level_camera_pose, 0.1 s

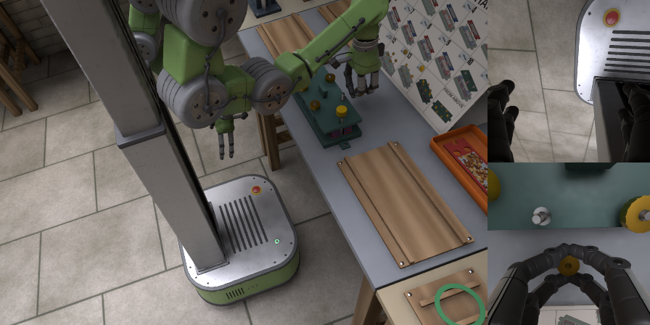R 208 748 792, 0 100 0, -29 0 96, 0, tips 19 -5 145, 18 6 145, -18 3 145, -18 -3 144. L -251 1076 953, -27 96 5, 28 12 -95, 126, tips 18 74 147, 18 -74 147, -18 -74 147, -18 74 147. Base. Camera 1601, -12 78 61, 99 15 0
R552687448500600500471500596000t500500500i500500500m500500500r500500500 L437769488473596505528512405126t500500500i500500500m500500500r500500500 B500500500

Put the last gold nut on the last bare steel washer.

R551677448500600500471500596000t499513493i500480490m500484491r500516491
